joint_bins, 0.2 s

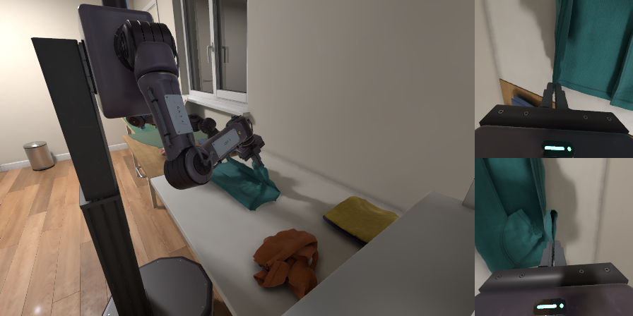R joints -1 29 -24 112 -29 -71 -25, 478 -159 922, 49 -1 -87, 87 -2 49, 3. L joints 6 30 -37 99 -15 -62 -32, 498 143 857, 49 0 -87, -87 1 -49, 5. Torso joints 854. Base. Camera -75 -808 1305, 52 76 -39, 82 -57 -1

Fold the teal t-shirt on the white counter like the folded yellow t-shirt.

133 165 86 140 177 140 133 10 129 143 106 135 160 140 125 13 128 128 128 128
